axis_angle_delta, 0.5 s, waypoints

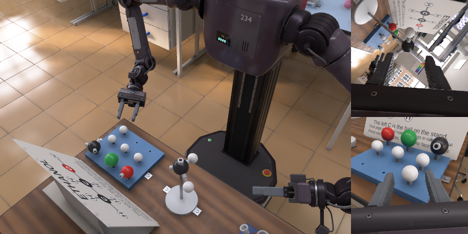R 404 -291 791, 86 48 -20, 50 -85 13, 48. L 475 306 952, 41 -87 -28, 58 1 82, 47. Base. Camera 911 407 1653, -52 -45 -72, -63 77 -3

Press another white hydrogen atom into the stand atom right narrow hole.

right position: 1.0 -0.6 -1.4; rotation: 0.55 0.84 -0.05 8.0
left position: 0.0 0.0 0.0; rotation: 0.99 0.11 -0.01 0.1
base: 0.0 0.0 0.0
